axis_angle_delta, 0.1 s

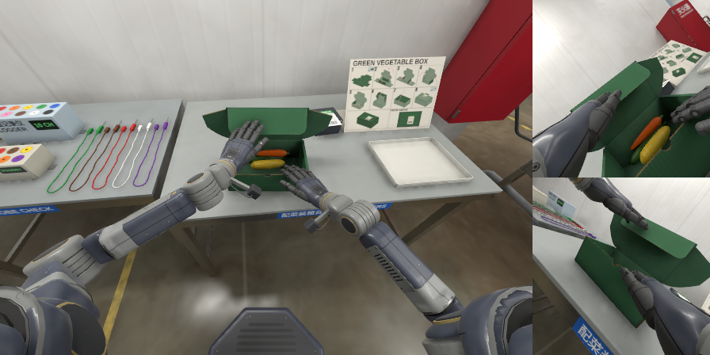R 485 -95 34, 31 29 -91, 82 41 41, 30, tips 56 104 75, 26 144 96, 4 154 102, -18 145 97, -39 121 86. L 566 47 142, 58 -21 -79, -73 28 -62, 32, tips 55 -104 74, 27 -145 96, 5 -157 98, -17 -147 94, -39 -118 90. Base. Head 0 50. Camera 108 1 588, 64 0 -77, 0 -100 0

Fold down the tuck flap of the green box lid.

right position: -0.1 -0.1 0.6; rotation: 0.47 0.83 -0.29 1.2; gripper: 2.9; thumb: 0.0 0.0 0.0; index: 0.0 0.0 0.0; middle: 0.0 0.0 0.1; ring: 0.0 0.0 0.0; little: -0.2 -0.2 0.3
left position: -2.7 0.0 1.1; rotation: -0.01 1.00 0.07 3.4; gripper: 2.9; thumb: 0.0 0.0 0.0; index: 0.0 0.1 0.1; middle: -0.1 0.5 0.6; ring: -0.1 0.3 0.5; little: 0.0 -0.3 -0.3
base: 0.0 0.0 0.0
head: 0.0 -0.1
